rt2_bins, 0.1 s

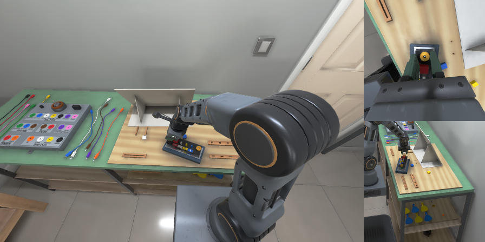R 383 239 114, 13 37 -92, 99 -14 8, 27. Base. Head 2 50. Camera 17 169 661, 64 2 -77, 4 -100 0

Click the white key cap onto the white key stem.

0 130 138 126 117 121 157 167 128 128 128 128 128
